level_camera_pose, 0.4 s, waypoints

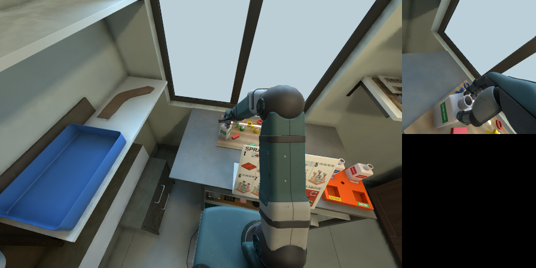R 166 708 630, 0 100 0, -2 0 100, 34, tips 15 22 125, 24 71 125, 6 72 125. Base. Camera 855, 0 79 61, 100 0 0
R542677407500600500498500600034t500500500i500500500m500500500 B500500500

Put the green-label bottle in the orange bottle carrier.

R541671408492600502509499600044t500495500i500505500m500505500
